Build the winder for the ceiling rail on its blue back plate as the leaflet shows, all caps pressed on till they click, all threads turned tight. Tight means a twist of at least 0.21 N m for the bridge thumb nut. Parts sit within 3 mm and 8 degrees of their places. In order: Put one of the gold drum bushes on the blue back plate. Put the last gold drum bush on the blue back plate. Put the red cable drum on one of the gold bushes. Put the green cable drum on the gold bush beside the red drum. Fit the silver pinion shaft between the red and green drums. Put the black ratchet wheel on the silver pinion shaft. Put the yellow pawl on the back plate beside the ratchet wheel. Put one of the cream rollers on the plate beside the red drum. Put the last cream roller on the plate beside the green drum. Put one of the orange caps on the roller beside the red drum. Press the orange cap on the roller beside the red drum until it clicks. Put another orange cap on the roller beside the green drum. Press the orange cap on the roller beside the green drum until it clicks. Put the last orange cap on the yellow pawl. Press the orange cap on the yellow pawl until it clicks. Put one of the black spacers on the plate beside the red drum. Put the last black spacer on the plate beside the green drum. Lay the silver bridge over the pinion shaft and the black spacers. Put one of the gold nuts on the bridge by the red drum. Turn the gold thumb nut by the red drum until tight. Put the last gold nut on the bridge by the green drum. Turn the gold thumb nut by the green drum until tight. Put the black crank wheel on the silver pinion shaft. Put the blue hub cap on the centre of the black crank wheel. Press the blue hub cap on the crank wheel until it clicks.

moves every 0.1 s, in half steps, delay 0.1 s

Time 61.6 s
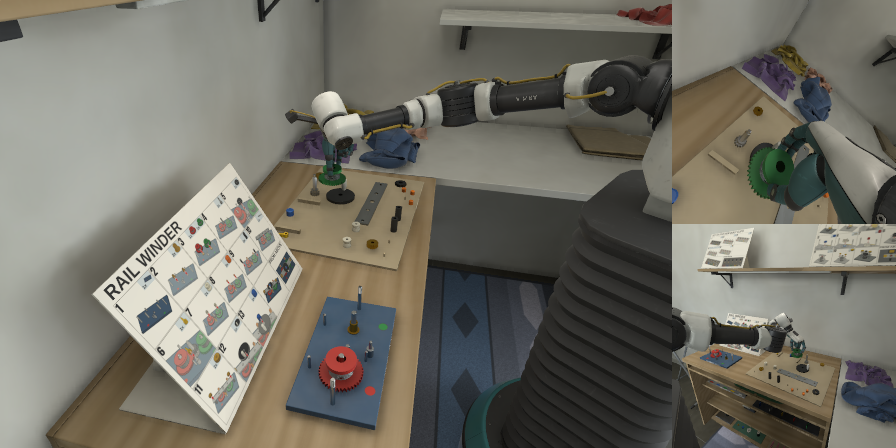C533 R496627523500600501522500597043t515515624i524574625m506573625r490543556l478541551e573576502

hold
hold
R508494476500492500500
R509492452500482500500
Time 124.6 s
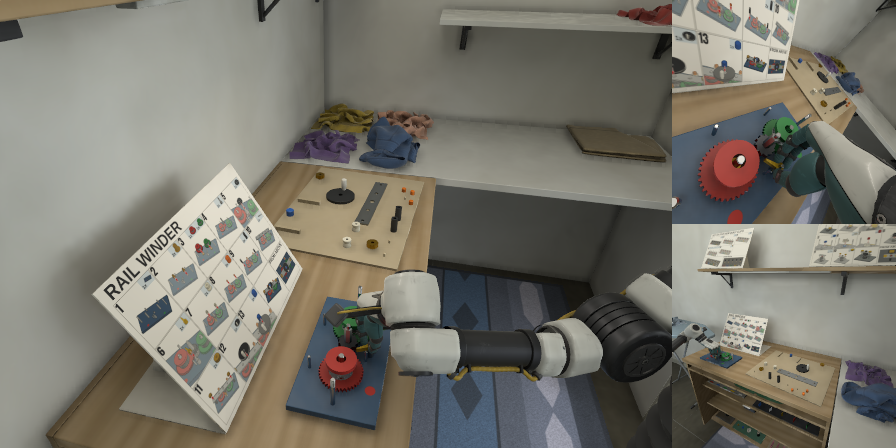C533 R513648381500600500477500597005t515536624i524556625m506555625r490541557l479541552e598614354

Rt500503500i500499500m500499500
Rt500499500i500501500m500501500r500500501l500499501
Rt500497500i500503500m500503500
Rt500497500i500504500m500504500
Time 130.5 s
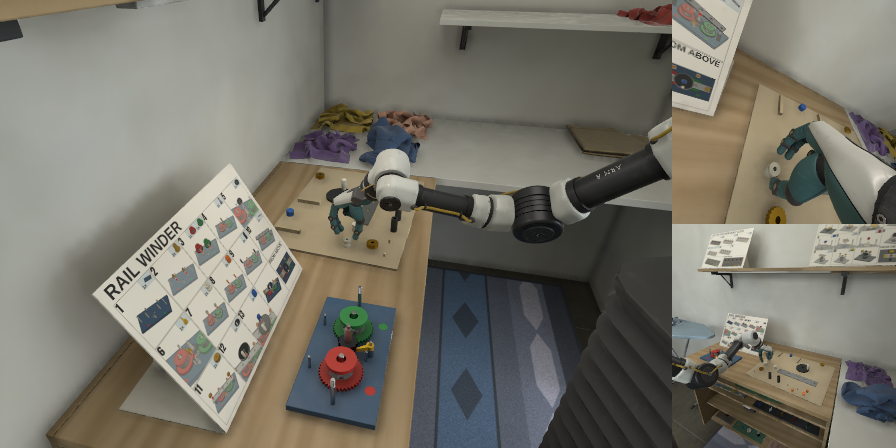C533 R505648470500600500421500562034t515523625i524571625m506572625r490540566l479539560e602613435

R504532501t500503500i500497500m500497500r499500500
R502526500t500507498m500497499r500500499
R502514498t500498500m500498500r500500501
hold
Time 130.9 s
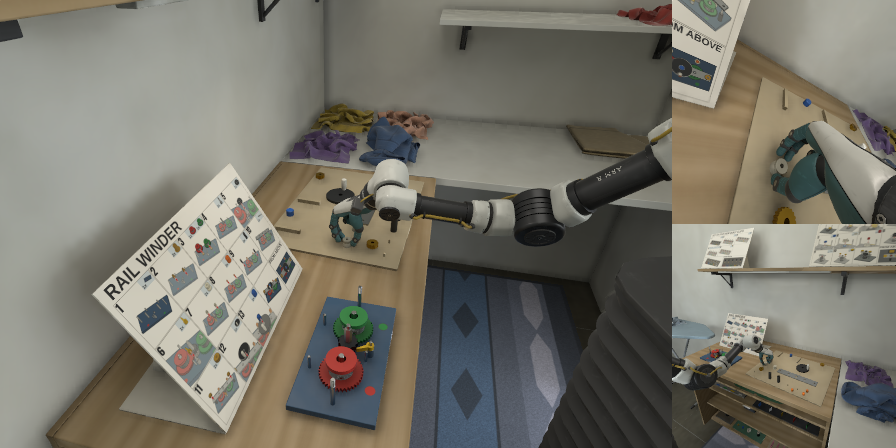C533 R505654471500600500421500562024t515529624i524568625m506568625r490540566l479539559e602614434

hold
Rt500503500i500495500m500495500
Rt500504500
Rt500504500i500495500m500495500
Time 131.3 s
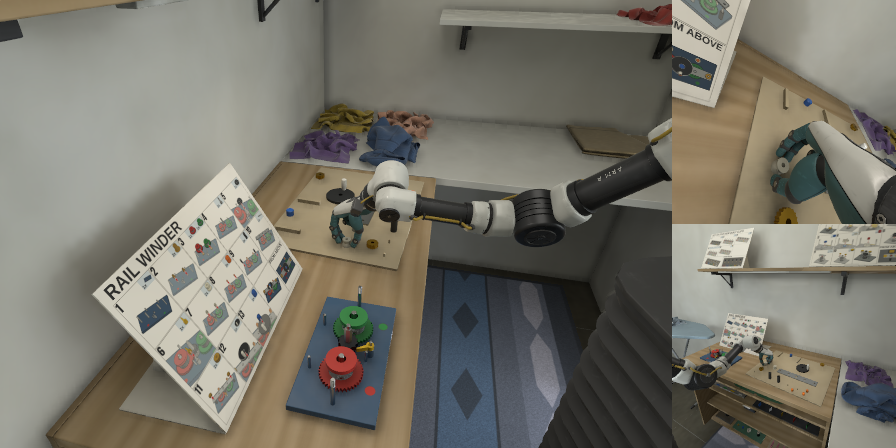C533 R505654471500600500421500562023t515528624i524566625m506565625r490540567l479539560e602614434

Rt500503500i500495500m500495500
Rt500503500i500495500m500495500
Rt500499500i500495500m501500500
Rt500503499i500499499m500498499r500500499
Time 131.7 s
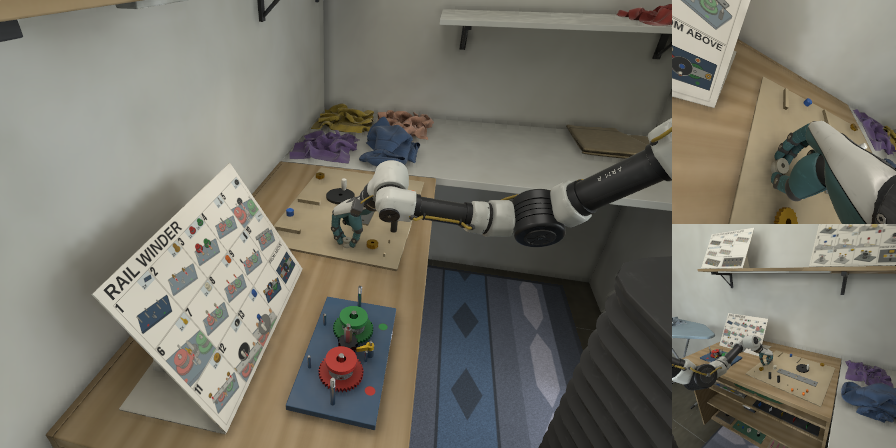C533 R505654471500600500421500562016t515530625i524560626m506561626r490540567l479539560e602614434

Rt501511497i499497498m500495498r500500497l500501498
Rt501514496i499496498m499494497l501500497
Rt501512497r500500497l501501497
R502492498i499494499r500500497l501501497
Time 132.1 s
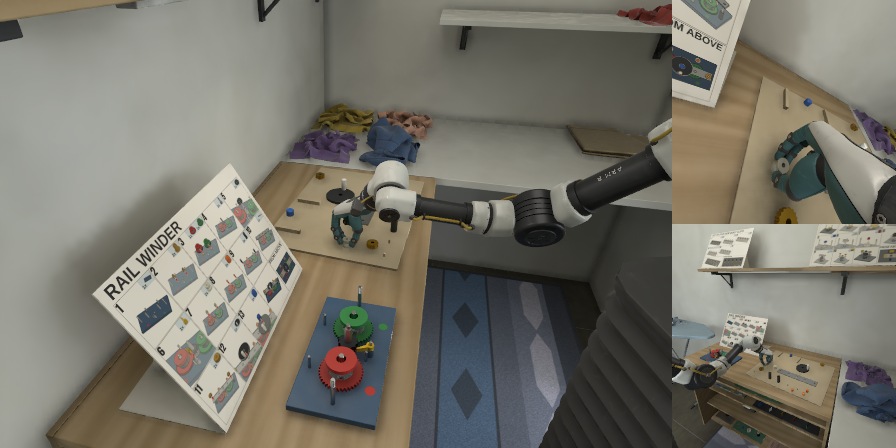C533 R505654471500600500421500562013t515532624i524560625m506560625r490540564l479539557e602614434

R502474498i499493498r500500497
R502450498t501511497r500500497l500500498
R502420500i498493498r500500497l500500498
R502402500l500500498
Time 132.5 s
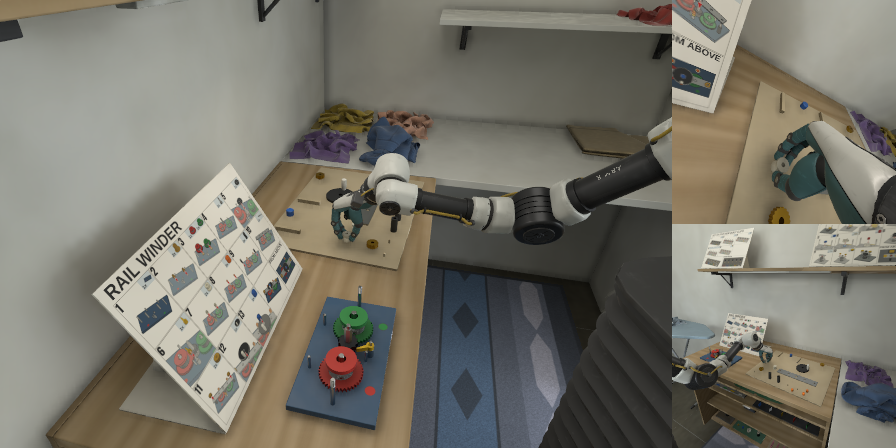C533 R505645471500600500421500562013t515532624i524560625m505560624r490540560l479540554e602613436

R502412498t501513496m500494498r500501497l500501498
R504436497i499493497
R502466498i499492497l500501499
Rt502514496r499501499l500501499
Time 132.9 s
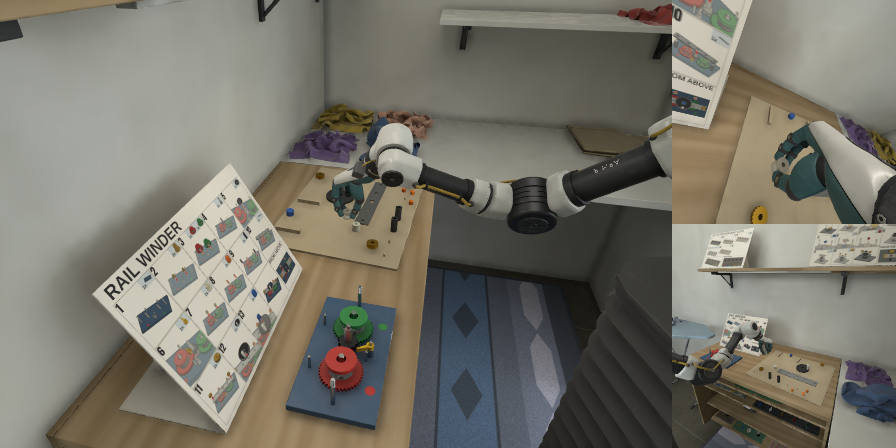C533 R505632471500600500421500562013t515532624i524560625m505560625r491541557l479541552e599609439

R502496498
Rr499501499
R503496495500498500500t502515495i498492497r500502499
R499496484500492500500m500493497
R496496468500484500500
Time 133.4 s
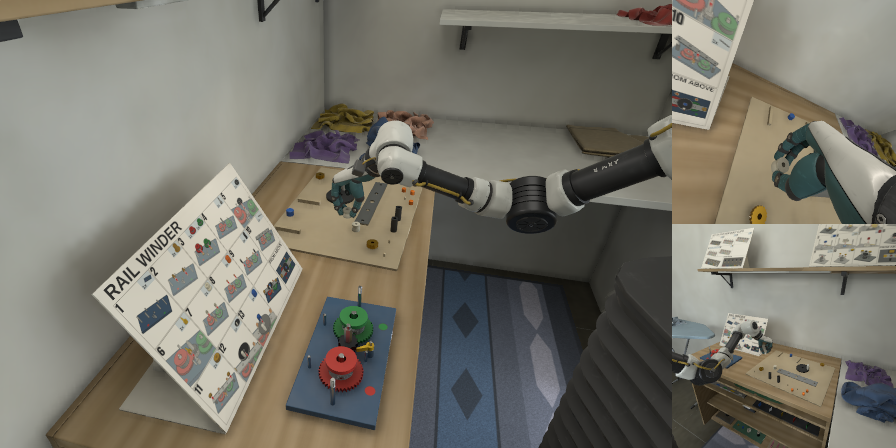C533 R505632469500600500420500560012t515532624i524560625m505560625r490543556l478542551e599610439

R492496447500474500500
R489496431500468500500
R486496423500464502500
R486496421500462502500
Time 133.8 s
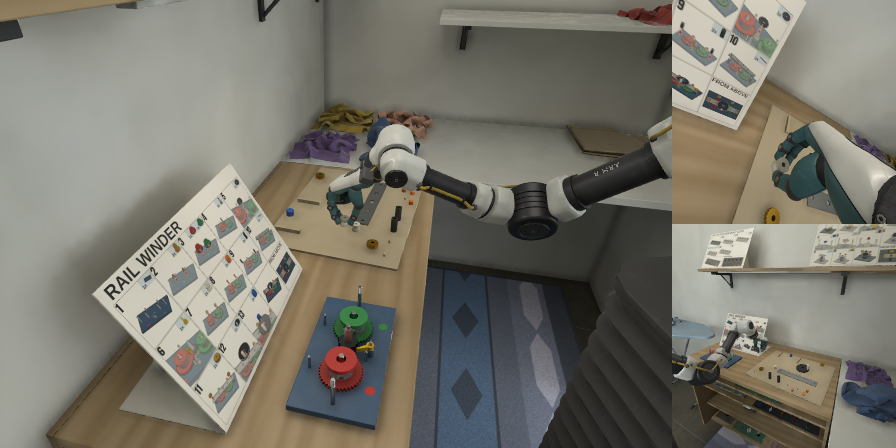C533 R502631457500600500409500541012t515532624i524560625m505560625r490543556l478542551e599612434

R487496421500462500500
R487496421498462500500
R486496423498462500500
R486496423500462500500
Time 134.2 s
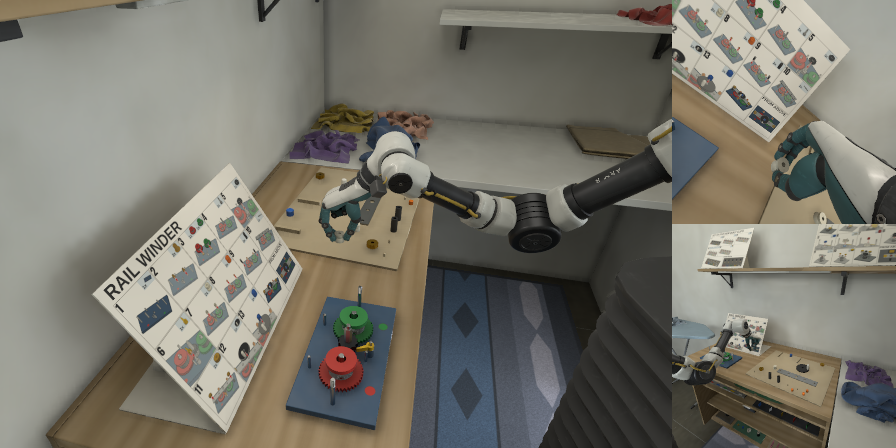C533 R499632440500600500401500514012t515532624i524560625m505560625r490543556l478542551e596614427

R487494421500462500500
R487496421500462500500
R486496421498460502500
R487496421498460502500
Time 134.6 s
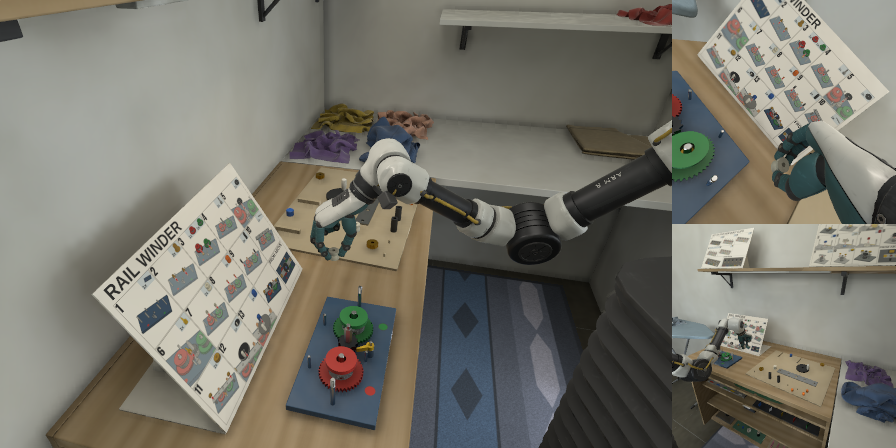C533 R496631426500600500401500490012t515532624i524560625m505560625r490543556l478542551e593615420

R487496421500462500500
R488496423500462500500
R486496421500462500500
R486496423500462500500
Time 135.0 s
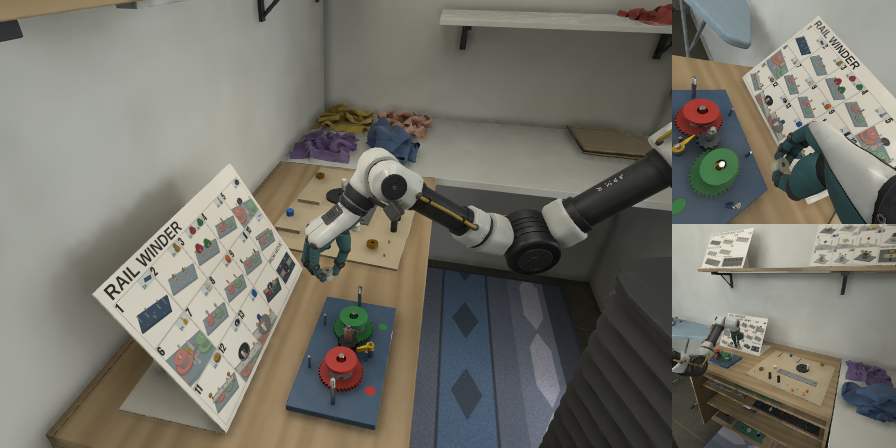C533 R493632408500600500409500459012t515532624i524560625m505560625r490543556l478542551e587613409

R487496421500462502500
R487496421500462502500
R487496421498462500500
R488494423498462500500
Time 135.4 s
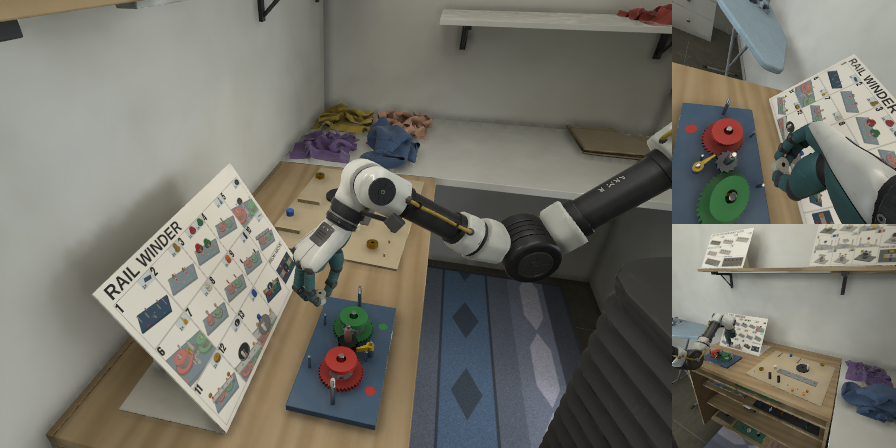C533 R490631394499600500422499438012t515533624i524560625m505560625r490543556l478542551e583610402

R488496425500464502500
R487502427500466502500
R491522443500472500500
R495542460500480500500
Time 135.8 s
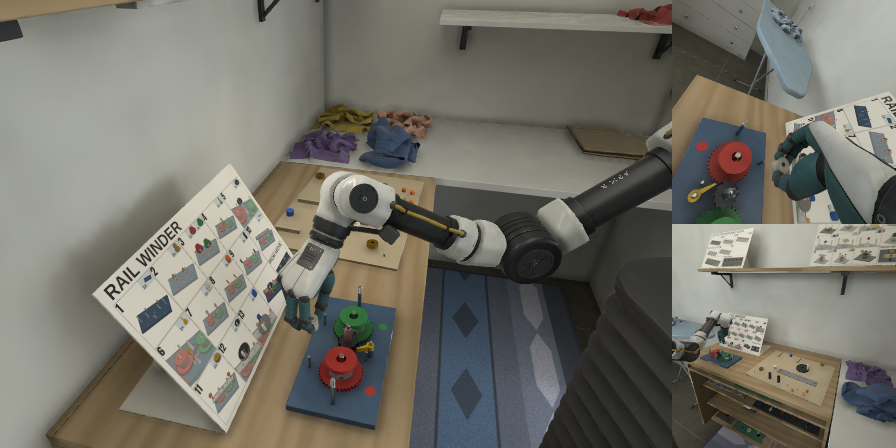C533 R487633378499600499440499420012t515533624i524560625m505560625r490543556l478542551e577604394

R498550480
R501542494
R504522499
R504506499
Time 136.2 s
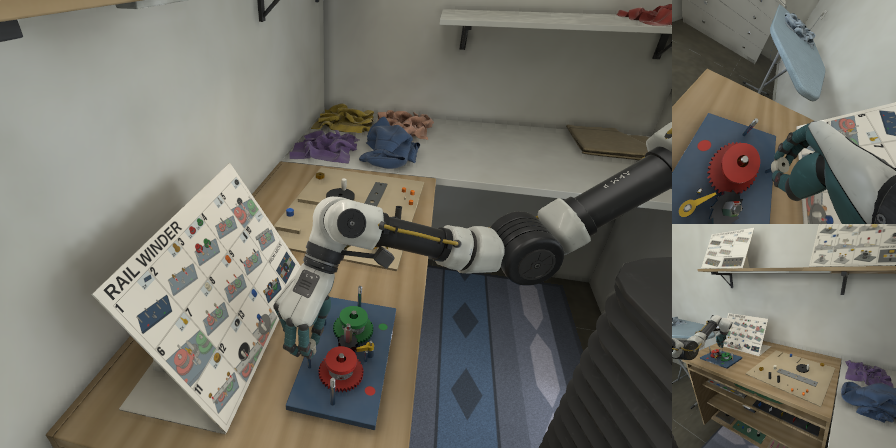C533 R486643375499600499445499416012t515533624i524560625m505560625r490543556l478542551e576603391

hold
Ri498491497m501494498
R502498498
R500504498500500502500
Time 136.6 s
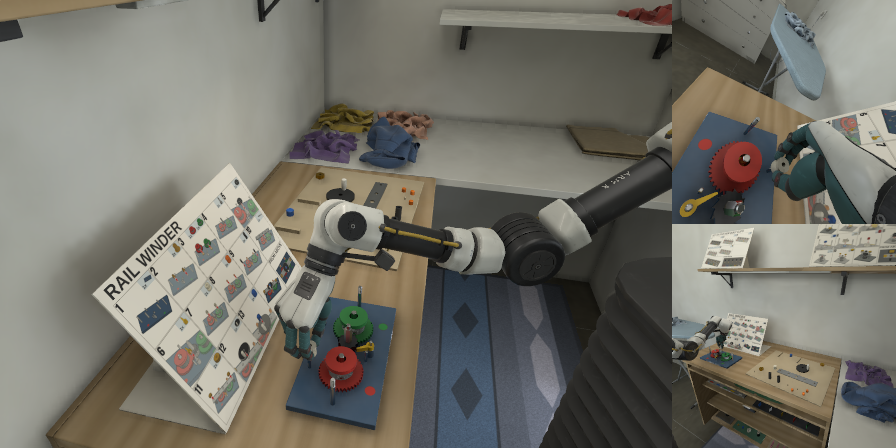C533 R486643375499600499445499416013t515532624i524560625m506560625r490543556l478542551e576603391

R497508496
R500512498
R502510498498500502500
hold
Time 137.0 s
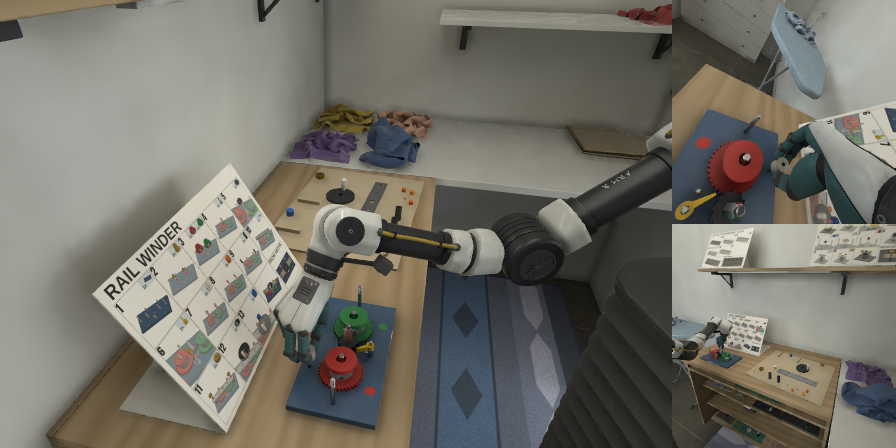C533 R486646375498600499445498416013t515532624i524560625m507560625r490543556l478542551e576603391

hold
hold
R502508498
R502520498
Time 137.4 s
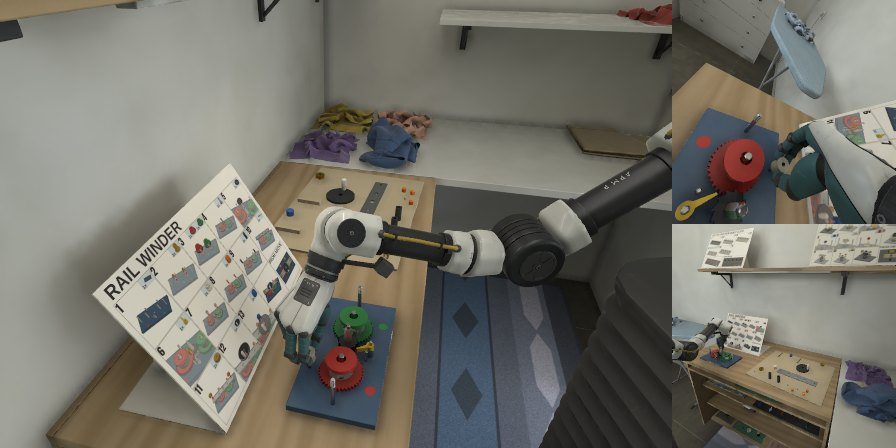C533 R486647375497600498445497416013t515532624i524560625m507560625r490543556l478542551e577603392

R502526498
R502522500t503515495m499493497
R502512500
hold
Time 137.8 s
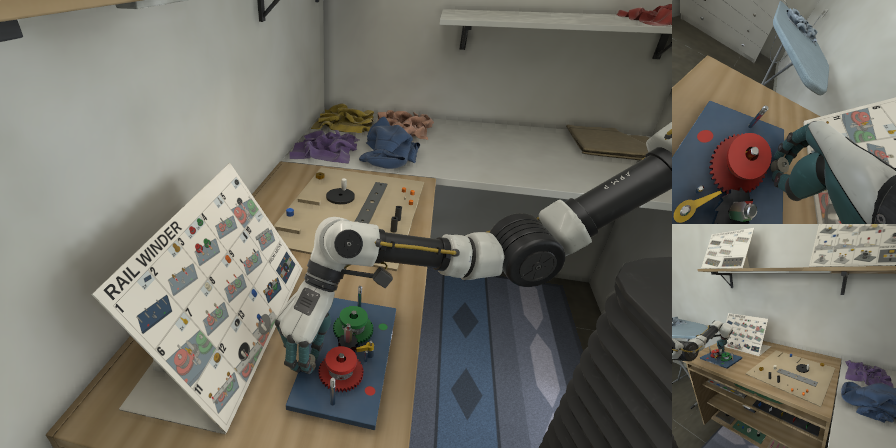C533 R486652375498600498445497416012t515532624i524560625m506560625r490543556l478542551e577603392

hold
Rt502511497i498493498m500495498
Rt501504499i499498499m500498499
Rt500499500i500501500m500501500
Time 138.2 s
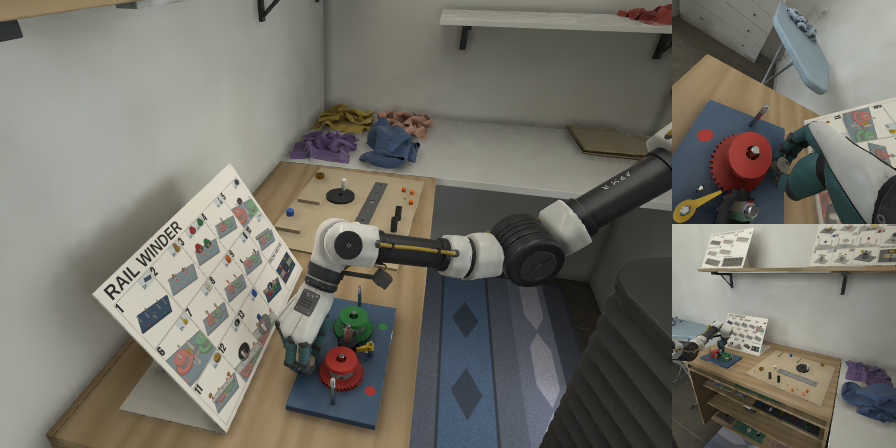C533 R486652375497600498445497416013t516532624i524561625m506560625r490543556l478542551e577603392

Rt500497500i500503500m500503500
Rt500495500i500505500m500505500
Rt499493500i500507500m500509500r500498504l501498502
Rt499496500i500505500m500506500r500499503l500499503
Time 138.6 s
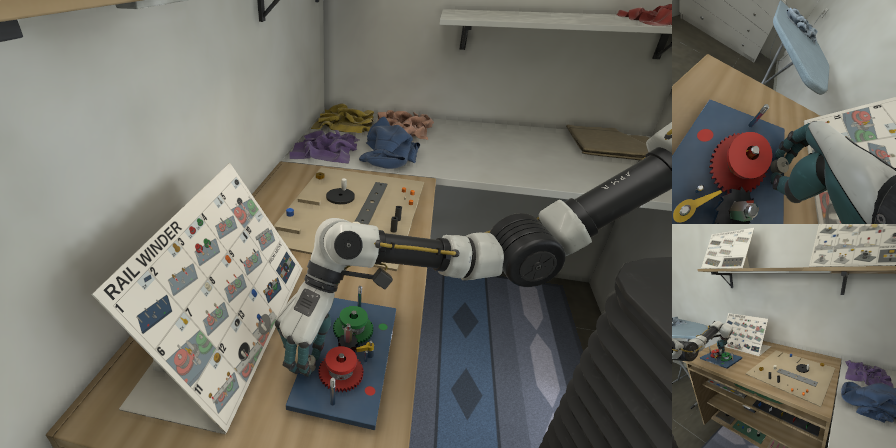C533 R486652375497600498445497416022t516528624i524565625m506564625r490543556l478542551e577603392

Rr500498506l500498506
Rr500499504l500499504
Rr500500504l500500502
R504492497m501500500r500500502l500500502
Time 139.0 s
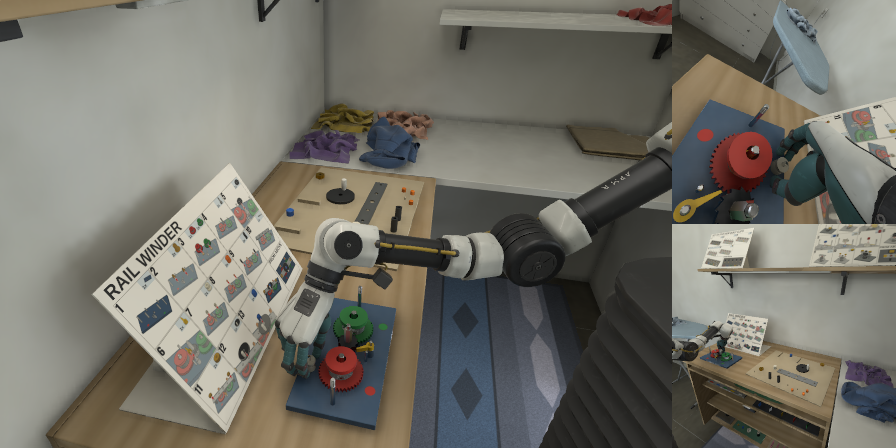C533 R486652375497600498445497416029t515525624i524569625m506569625r490541562l478539557e577603392

R504476497502500500500r500500502
R502454498502500498500r500500502
R500428498r500500502l501500501
R502412498t500497500i500503500m500503500r500499501l501500501
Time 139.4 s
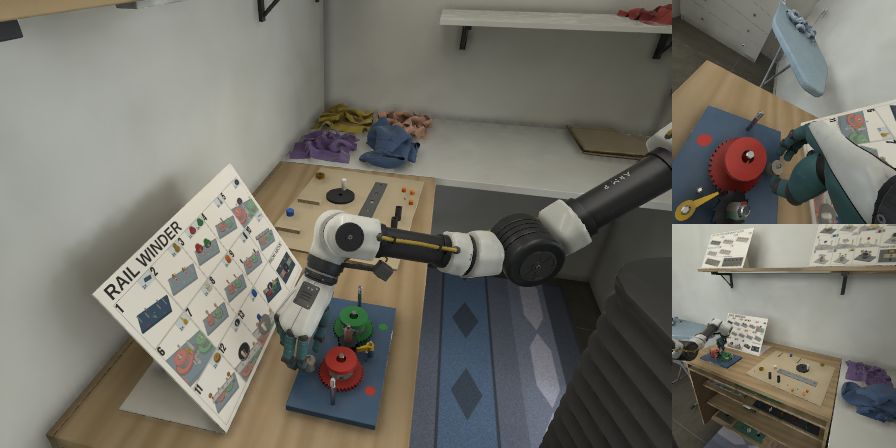C533 R486644375498600499445498416029t515525624i524569625m507569625r490541565l478539559e576602391

R504422497502500498500r500499501
R504444497
R502470498
hold
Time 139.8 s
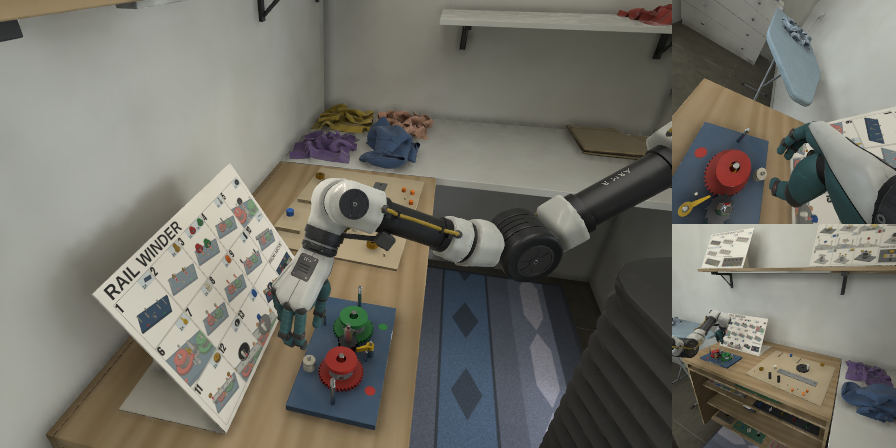C533 R486632375499600500445499416035t515522624i524572625m507572625r490540566l479539559e574600391

R502496500
hold
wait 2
R508496519500506500500
R512496543500514500500
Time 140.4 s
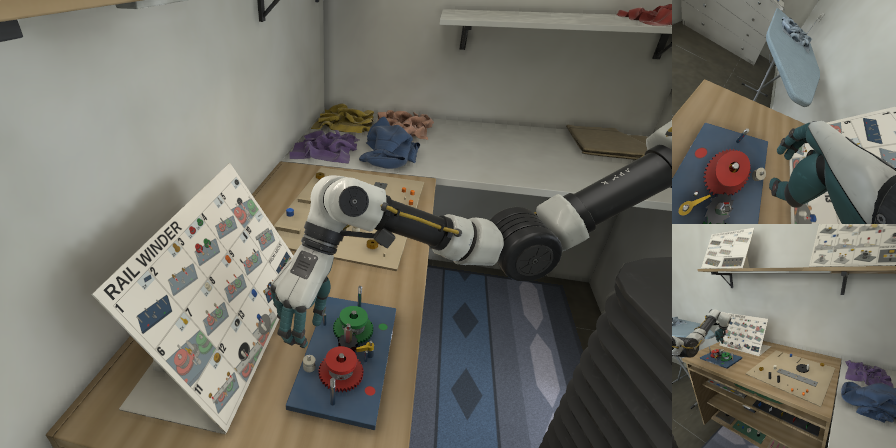C533 R486632375499600500445499416035t515522624i524572625m507572625r490540566l479539559e574600391

R519498570500522500500
R523498589500530500500
R527498601500534500500
R527496603500534500500
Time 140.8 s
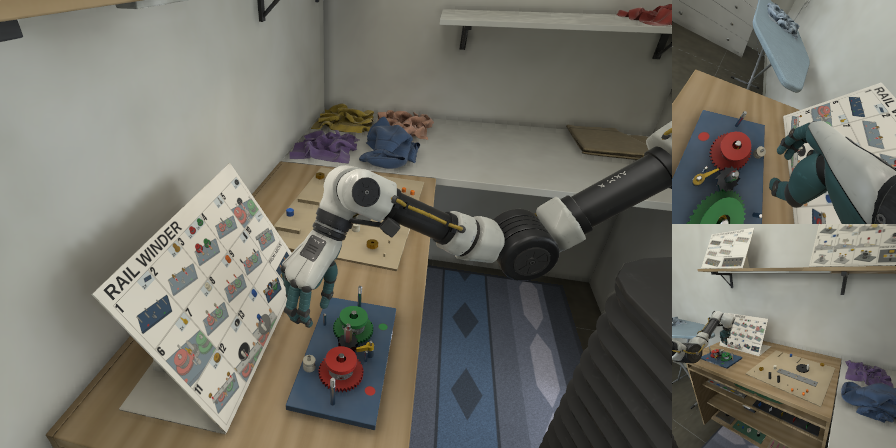C533 R489632388499600500433499426035t515522624i524572625m507572625r490540566l479539559e579606399

R525496603502534500500
R525496603500534500500
R525496603500534500500
R525496603500534498500
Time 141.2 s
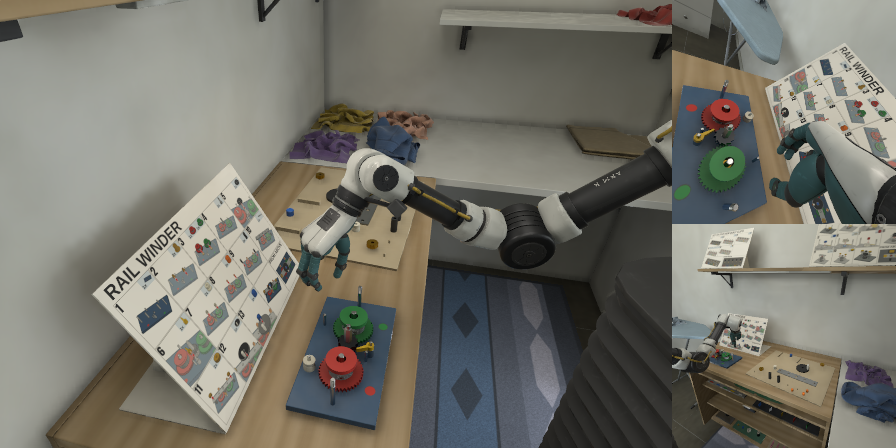C533 R494632413499600500415499447035t515522624i524572625m507572625r490540566l479539559e588612418

R525496603500536500500
R527496603500536500500
R527496601502534500500
R525496601502534500500
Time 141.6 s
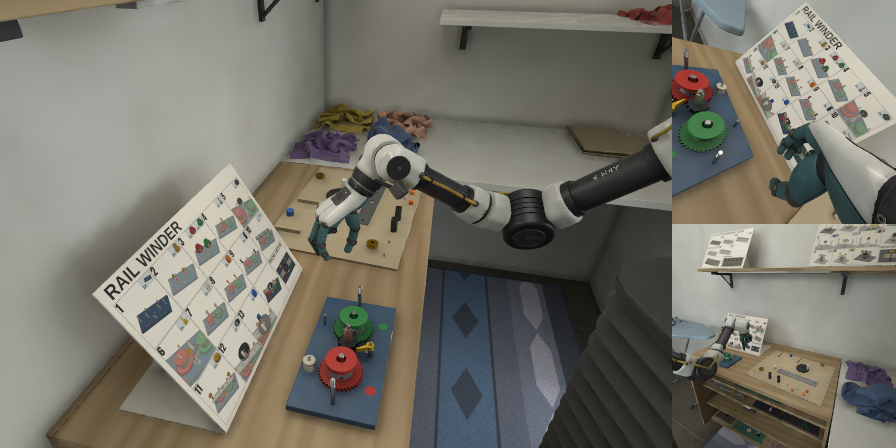C533 R499632433500600500405500468035t515522624i524572625m507572625r490540566l479539559e595611430

R525498603500534500500
R525496603500534500500
R527496603500534500500
R527496603500536500500
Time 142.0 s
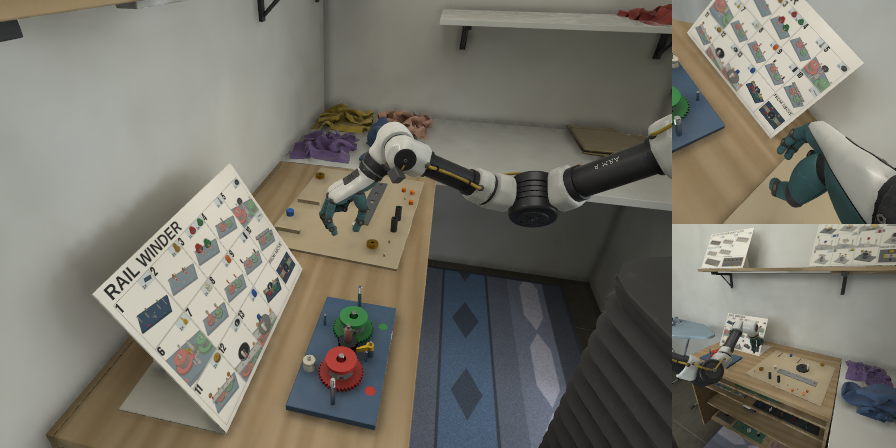C533 R504632455500600500400500492035t515522624i524572625m507572625r490540566l479539559e603607444

R525496603502536500500
R525496601502534500500
R523504591502530500500
R520516578500526500500
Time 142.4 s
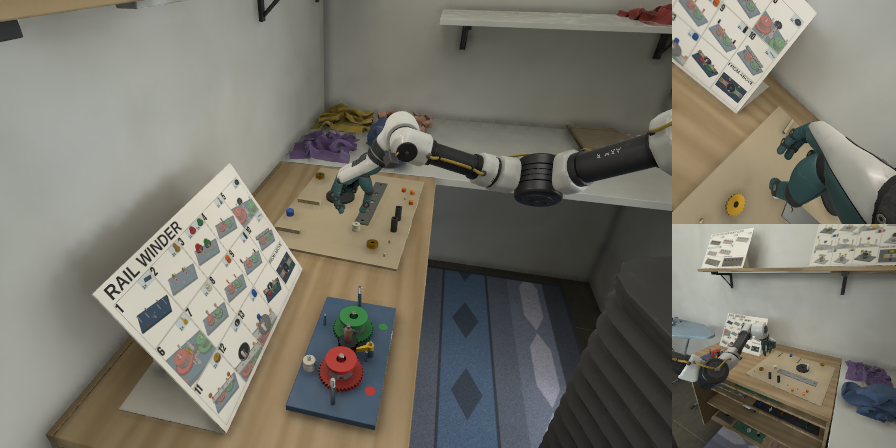C533 R508632477500600500402500517035t515522624i524572625m507572625r490540566l479539559e608602454

R515542548500516500500
R508562521502508502500
R503562504
R502544500
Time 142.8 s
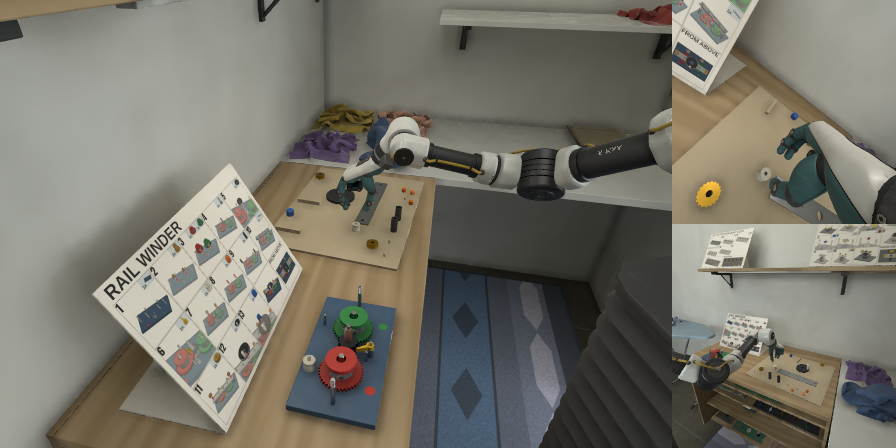C533 R511642489500600500405500530035t515522624i524572625m507572625r490540566l479539559e610603454

R502522498
hold
hold
hold
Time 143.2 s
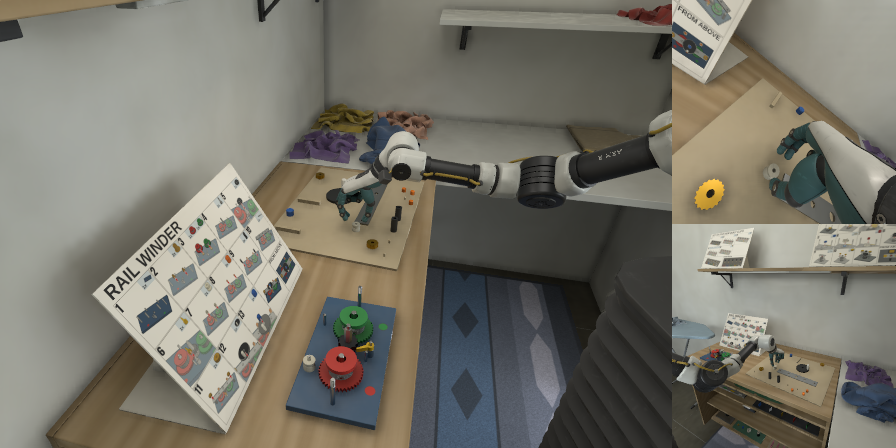C533 R511647489500600500405500530035t515522624i524572625m507572625r490540566l479539559e610604453

R506510497t500502500i500499500m500499500
R508524497500502498500t501508499i499496499m500497499r500500499l500500499
R506530497t500502500i500499500m500499500r499500500l500499500
R502524498t500507499i500496499m499496499r500500498l500500499
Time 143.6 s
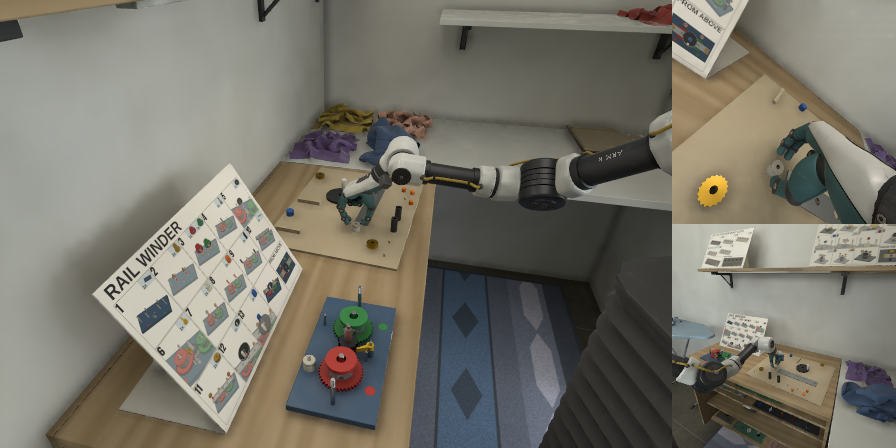C533 R512652489501600500405501531028t515527624i523569625m507570625r490540566l479539559e610605452

Rt499500500i500500501m499500500r500500501l500500501
R502502498t500507499i499497500m500497500r500501499l500500499
Rt500500501i499500500m500500501r500500501l500500501
Rt501505499i500497499m500497499r500500498l501500499
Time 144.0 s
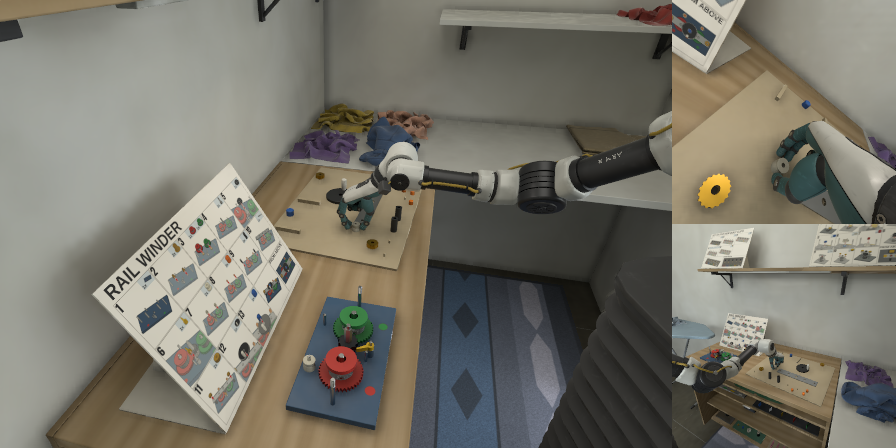C533 R512654489501600500405501531022t515530623i523568625m506568625r490540565l478539559e609606451

Rt500501501i501496500m500496500r500500501l501500501
Rt500502501i501497501
Ri500497501m500497501l500500501
Rt500503500i500495500m500501500
